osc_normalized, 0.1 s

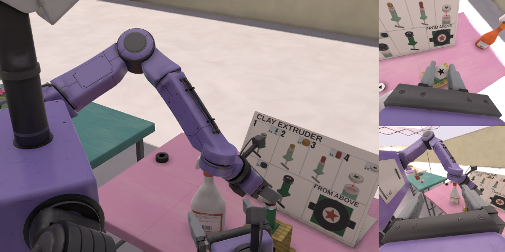R 335 -192 366, 14 99 -7, 99 -13 8, 94. L 584 10 204, 73 -1 -68, -2 -100 -1, 32. Base. Camera 44 -737 875, 34 81 -47, 92 -39 0

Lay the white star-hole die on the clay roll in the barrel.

[0.000, 0.000, 0.000, 0.000, 0.000, 0.000, -1.00, 0.002, 0.001, -0.020, 0.000, 0.000, 0.000, 0.52, 0.000, 0.000, 0.000]
